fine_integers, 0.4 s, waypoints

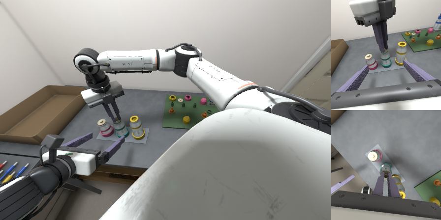R 520 -147 136, 1 1 -100, -14 -99 -1, 13. L 458 -65 133, 48 -66 -57, -81 -59 0, 128. Base. Head -47 45. Camera 125 -60 528, 48 -51 -71, -73 -68 0
51956,-14718,13648,-31253,2245,-82,1295,45772,-6475,13269,22001,-11147,11450,12800,0,0,0,-8223,7936

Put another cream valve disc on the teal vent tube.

51936,-14675,13517,-31340,2435,-144,2694,45776,-6474,13238,22000,-11146,11452,12800,-21,4,-1,-8203,7930
